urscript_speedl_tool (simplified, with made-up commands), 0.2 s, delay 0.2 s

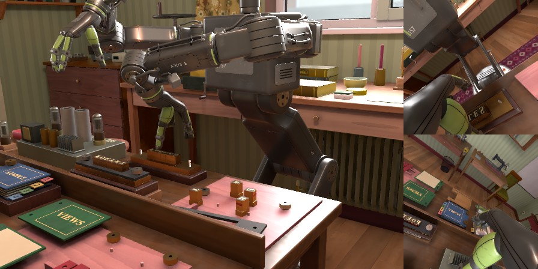R -315 86 1076, 0 100 0, -74 0 -67, 96, tips 15 -12 123, 21 106 124, 4 106 125, -13 107 122, -28 104 102. L -80 281 1030, 0 100 0, -61 0 -79, 96, tips 15 11 123, 24 -106 124, 6 -106 126, -10 -40 66, -22 -39 59. Base. Camera 375, -1 25 97, 100 3 0

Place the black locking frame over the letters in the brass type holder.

right: speedl(in_tool([0.003, 0.000, 0.000, 0.00, 0.00, 0.00]), a=5)
right: rq_move(0)
right: set_thumb([0.000, 0.000, 0.000])
right: set_index([0.000, 0.000, 0.000])
right: set_middle([0.000, 0.000, 0.000])
right: set_ring([0.000, 0.000, 0.000])
right: set_little([0.000, 0.000, 0.000])
left: speedl(in_tool([0.116, 0.109, 0.004, 0.00, 0.00, -1.44]), a=5)
left: rq_move(96)
left: set_thumb([0.000, -0.025, 0.002])
left: set_index([0.000, 0.045, 0.001])
left: set_middle([0.000, 0.048, -0.001])
left: set_ring([0.000, 0.000, 0.000])
left: set_little([0.000, 0.000, 0.000])
set_base([0.000, 0.000, 0.00])
